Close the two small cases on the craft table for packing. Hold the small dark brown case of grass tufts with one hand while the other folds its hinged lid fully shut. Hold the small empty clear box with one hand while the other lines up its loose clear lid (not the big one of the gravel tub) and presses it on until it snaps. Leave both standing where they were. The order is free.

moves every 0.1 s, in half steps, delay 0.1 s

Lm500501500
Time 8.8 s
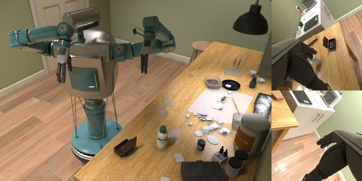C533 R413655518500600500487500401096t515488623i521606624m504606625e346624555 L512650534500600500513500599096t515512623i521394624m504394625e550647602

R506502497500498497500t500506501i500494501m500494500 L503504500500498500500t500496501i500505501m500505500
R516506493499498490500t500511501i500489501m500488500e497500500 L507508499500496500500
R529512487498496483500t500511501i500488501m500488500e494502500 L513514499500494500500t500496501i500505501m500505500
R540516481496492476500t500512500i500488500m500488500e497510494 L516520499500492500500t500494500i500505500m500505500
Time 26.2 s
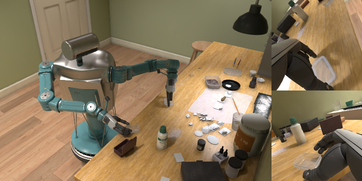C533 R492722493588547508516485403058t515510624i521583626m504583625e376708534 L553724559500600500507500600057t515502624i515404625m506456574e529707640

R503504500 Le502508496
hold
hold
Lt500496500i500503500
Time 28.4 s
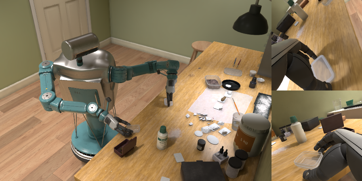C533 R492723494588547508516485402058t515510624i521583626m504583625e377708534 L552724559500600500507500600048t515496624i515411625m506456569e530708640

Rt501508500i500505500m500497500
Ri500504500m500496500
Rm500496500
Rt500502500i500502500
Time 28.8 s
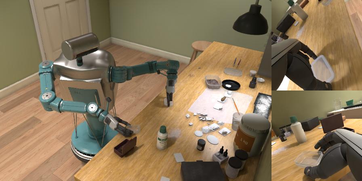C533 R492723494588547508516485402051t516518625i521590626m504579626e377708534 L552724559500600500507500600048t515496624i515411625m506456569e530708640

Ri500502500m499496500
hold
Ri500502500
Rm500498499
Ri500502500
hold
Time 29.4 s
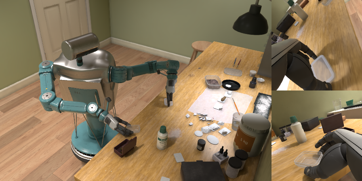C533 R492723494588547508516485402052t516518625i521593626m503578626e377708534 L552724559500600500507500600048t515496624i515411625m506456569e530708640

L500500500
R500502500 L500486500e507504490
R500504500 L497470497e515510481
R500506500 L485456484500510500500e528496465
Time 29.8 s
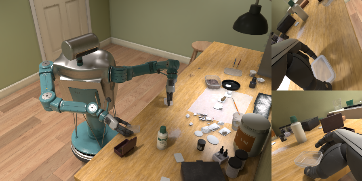C533 R493723494588547508516485402053t516518625i521594626m503578626e377708534 L552721558500600500507500600047t515496624i515411625m506456569e531709638

R501506499 L471452467500522500500
Ri500502500 L460454452500532500500
R500504500 L456458445500536500500
L453460442500536500500
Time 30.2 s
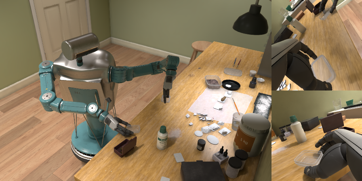C533 R493724494588547508516485403053t517519625i521595626m504577626e377709534 L545711549501600500527500596047t515496624i515411625m506456569e539704628

Ri500502500 L452462444500536500500
L452462444500538500500
L455464444500538500500
Ri500502500 L455470444500536500500
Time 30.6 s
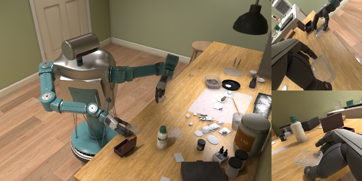C533 R493724494588547508516485403054t517519625i521598626m504577626e377709534 L535703537501600500552500585047t515496624i515411625m506456569e547698612

Rm500499500 L453478442500536500500
Ri500502500 L453488442500538500500
Ri500503499 L452494444499538501500
Ri500504499m499499500 L452504444499536501500
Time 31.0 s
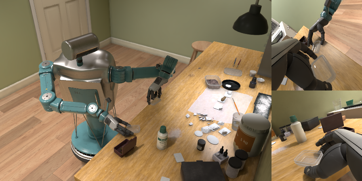C533 R493724494588547508516485403055t517519625i521600626m504577626e377709534 L524700525501600500574500568047t515496624i515411625m506456569e550694595

L453512442500536500500
L453520442500536500500
Ri500502500 L455526444500538500500
L453530445499538501500
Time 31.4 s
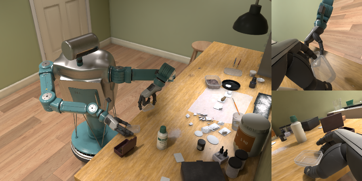C533 R493724494588547508516485403057t517519625i522605625m503578626e377709534 L514703513500600500589500545047t515496624i515411625m506456569e549692580

Ri500503499m500499500 L452532444499536501500
L453532442500536500500
Ri500502499 L455532444500536500500
Ri500502499m499500500 L457532449499532499500
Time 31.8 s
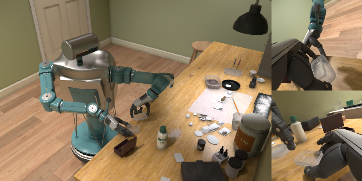C533 R493724494588547508516485403059t517519625i522607624m504577626e377709534 L504710501500600500598500519047t515496624i515411625m506456569e545693564

Ri500502499 L463534455499524499500
Ri500499500 L473532468500514500500
L485526481
L493514493
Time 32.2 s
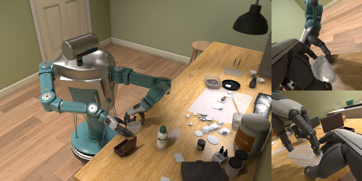C533 R493724494588547508517485403058t517519625i522606624m503578626e377709534 L498717494500600500600500507047t515496624i515411625m506456569e542694555

Ri500498501 Le501496504
hold
hold
Ri500501500 L502504496499502501500
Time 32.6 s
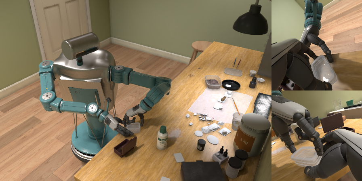C533 R493724494588547508517485403057t517519625i522604625m503578626e377709534 L498717494500600500600500507047t515496624i515411625m506456569e542693555

L502508496497504500500
Ri500502499 L500510497
Ri500503499 L500512497
Ri500502499 L501512499
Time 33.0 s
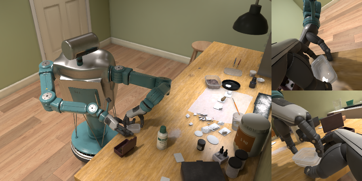C533 R493724494588547508517485403058t517519625i522605624m503578626e377709534 L498719493500600498600500506047t515496624i515411625m506456569e542694555

Ri500502499 L500512500
Ri500502499 L500508500
Ri500499500
Ri500498501
hold
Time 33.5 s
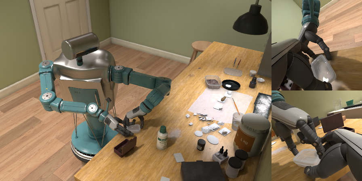C533 R493724494588547508517485403059t517519625i522607623m503578626e377709534 L498720493500600498600500506047t515496624i515411625m506456569e542694556

hold
Ri500503499
Ri500503499
Rt499501500
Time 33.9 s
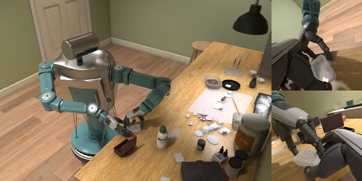C533 R493724494588547508517485403059t517519625i522608623m503578626e377709534 L498720493500600498600500506047t515496624i515411625m506456569e542694556

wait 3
Rm500500501
hold
hold
L500512500t500493501i500507501
Rm499501500 L500518500t501488500i501512500m500500499
L501522499t501481500i501518500m500500497
L501526499
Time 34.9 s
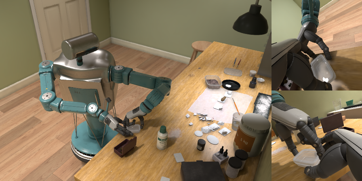C533 R492724494588547507516485403060t516519625i522608623m503578626e377709534 L498721493500600498600500506047t515496624i515411625m506456568e542694556

Rt500502500m500497500 Lm500500497
Rm500498500 Lm500500497
hold
hold
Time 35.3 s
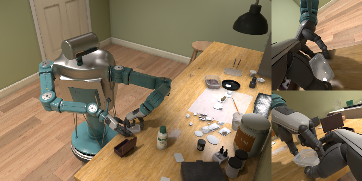C533 R492724494588547507516485403059t516519625i522608623m504578626e377709534 L498723493500600498600500506045t515495624i515412625m506456564e542695556

R501504499 L501502499t501484500i501514500m500499499
L501492499t501488500i501511500
L500492500t501490500i501509500m500499499
Rm499500500 Lt500491500i500508500
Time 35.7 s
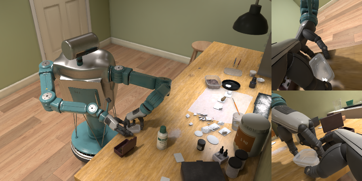C533 R492724494588547507516485403059t516519625i522608623m504578626e377709534 L498722493500600498600500506047t515495624i515412625m506455563e542695556

Lt500492500i500507500
Lt500493500m500500501
Lt500494500i500506500m500501502
L501500499m500501503
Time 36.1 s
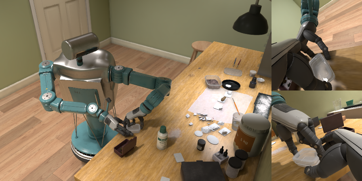C533 R493724494588547507516485403059t516519625i522608623m504578626e377709534 L498721493500600498600500506047t515495624i515411625m506455563e542695556

L501500499497500500500
L501502499i501505501m500500502
L500506500t500494500
L500508500499500499500t500495500m500500501
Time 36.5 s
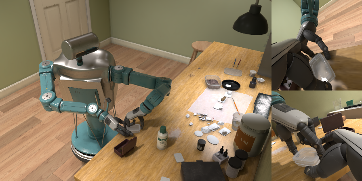C533 R493724494588547508516485403059t516519625i522608623m504578626e377709534 L498722493500600497600500506047t515495624i515410625m506456566e542695556

L500510500m500500501
hold
Lm500500501
L501504499
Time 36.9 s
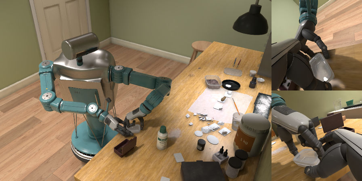C533 R492724494588547507516485403059t516519625i522608623m504578626e377709534 L498723493501600496600500506047t515495624i515411625m506456568e543695557

hold
Rm500500501 Lt501496500i500504500
Lt500499500i500501500
Lt500501500i500499500
Rm499501500 Lt500501500i500499500
Lt500502500i500498500
Lt500503500i500497500
Lt500503500i500498500
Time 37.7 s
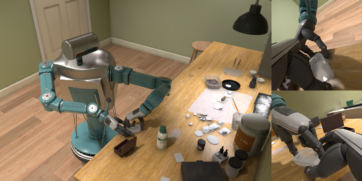C533 R493724494588547508516485403059t516520625i522608623m504578626e377709534 L498723493501600496600499506052t515499624i515407625m506456568e543695557

Lm500500503
Lm500501505
L500494500m500500505
L500488500
L500482500m500500502
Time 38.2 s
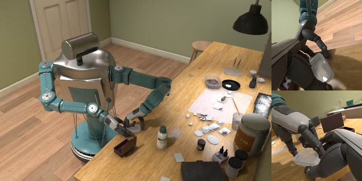C533 R493724494588547508517485403059t516520625i522608623m504578626e377709534 L498722493501600496600500506053t515499624i515407625m506456573e542695557

L500478500
L499476499
L499480499
L500490500
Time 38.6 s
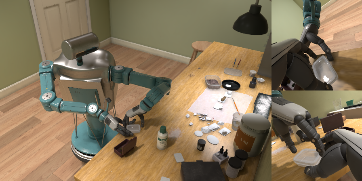C533 R493724494588547508517485403059t516520625i522608623m504578626e377709534 L498717493501600496600500506053t515499624i515407625m506457574e542694555

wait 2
Rt501501500m499501501 Lt500495500i500503500
Lt500490500i500509500
Rt500501500 Lt500487500i500512500
Lt500495500i500504500
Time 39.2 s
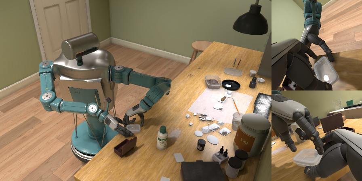C533 R493724494588547508516485403059t517519625i522608623m504578626e377709534 L498717493501600496600500506043t515493624i515413625m506457574e542694555

Lt501482499i501517499m500500498
Rt500502500m499502500 Lt500497500i500504500m500500501
Lt501489499i501512499m500500499
Lt500505500i500495500m500500501
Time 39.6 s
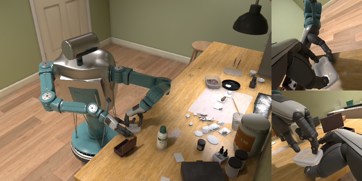C533 R493724494588547508516485403059t517520625i522608623m504579626e377709534 L498717493501600496600500506026t515481624i515425625m506457574e542694555

Rt500501500m499501500
hold
hold
L501508499
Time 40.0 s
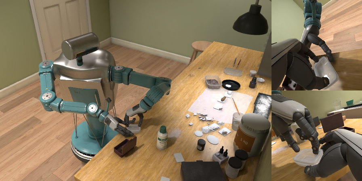C533 R493724494588547508517485403059t517520625i522608623m504579626e377709534 L498717493501600496600500506031t515485624i516421625m506457574e542694555

L501516499
L500522500
Rt499501500 L500526500
Rt500502500m500497500 L501534499t500500501i500500501
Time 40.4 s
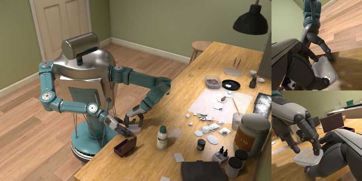C533 R493724494588547508517485403059t517520625i522608623m503580626e377709534 L498718493500600495600500506032t515486624i515422625m506457574e542694556

L501540499t500499501i500499501
L503540497
hold
Lt501497501i500497501
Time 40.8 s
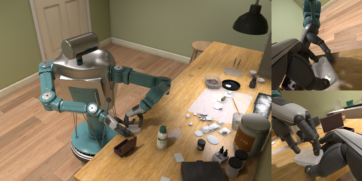C533 R492724494588547507516485403058t517521625i522608623m504580626e377709534 L498718493500600495600500506032t514487624i515423625m506457574e542694556

L504538496
L504526496
Rt500502500 L504512496t501497500i500497501
L503500497i500497501
Rm499498500 L501490499
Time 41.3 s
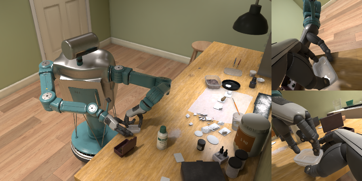C533 R492724494588547507516485403058t517521625i522608623m504579626e377709534 L498718493500600496600500506031t515485625i515421626m506457574e542694555

Rm499500500 L500488500i500498500
Lt500501500i500501499
hold
hold
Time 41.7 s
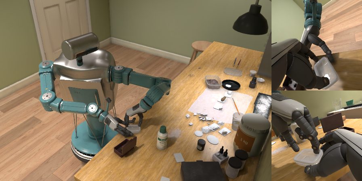C533 R492724494588547507516485403058t517521625i522608623m504579626e377709534 L498716493501600496600500506031t515484625i515421625m506457574e542694555

Lt500504500i500498500
Lt500509500i500493500
Lt500514500i500487500
Lt500513500i500488500
Rm499501501
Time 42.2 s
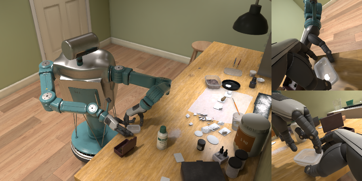C533 R493724494588547508516485403058t517521625i522608623m504579626e377709534 L498716493501600496600500506050t515497625i515409626m506457574e542694555

hold
hold
Rm499500500
Rt500501500
hold
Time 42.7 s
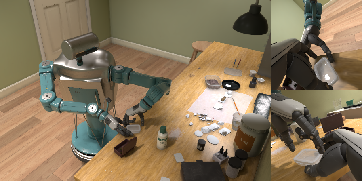C533 R493724494588547507516485403058t517521625i522608623m504580626e377709534 L498716493501600496600500506055t515501625i515406626m506457574e542694555

Rm499501500 L500502497
L500510497504502502500e499494496
L502520496507502502500
L502522496
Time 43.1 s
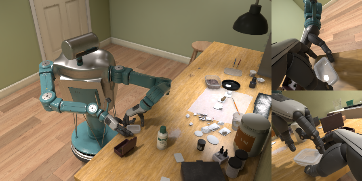C533 R493724494588547508517485403058t517521625i522608623m504580626e377709534 L498718493500600498600500505055t515501625i515406626m506457574e541693554

L500522497
L500514500
hold
Rm499501501 L500502500500502500500
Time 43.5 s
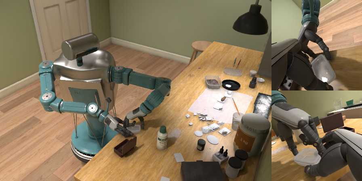C533 R493724494588547508517485403058t517521625i522608623m504580626e377709534 L498721493500600499600500505055t515501625i515406626m506457574e542694555

hold
Rm499502501
Rm499502500 Lt500499500i500502500
Lt500496500i500504500
Li500504500
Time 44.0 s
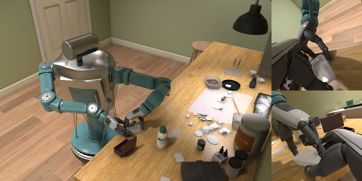C533 R493724494588547508517485403058t517521625i522608623m504580626e377709534 L498721493500600499600500504052t515500625i515408626m506457574e541694555

Lt500497500i500504500
Rt500502500m499498500 Lt500497500i500504500
Lt500499500i500501500
Lt500496500i500504500m500500498
Rt500501499 Lm500500497
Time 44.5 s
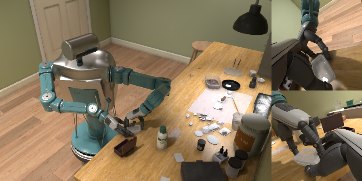C533 R493724494588547508517485403058t517522626i522608623m504580626e377709534 L498721493500600499600500504049t515498625i515411625m506457574e541694555

Lt500495500i500505500m500500497
Lt500494500i500506500m500500497
Li501506500m500500497
Lm500500497
hold
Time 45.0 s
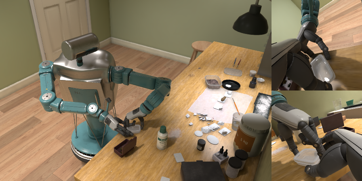C533 R493724494588547508517485403058t517522625i522608623m504580626e377709534 L498721493500600499600500504048t515497624i515411625m506457569e541694555

Lm500499498
L501498499
L501494499t500495501i500505501
Rm499498500
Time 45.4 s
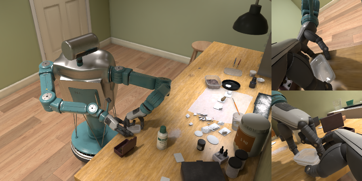C533 R493724494588547508516485403057t517522625i522608623m504580626e377709534 L498721493500600499600500504049t515497624i515411625m506456567e541694554

Rm500499500 Lt501496500
Li500504500m500501501
hold
Rm499499500
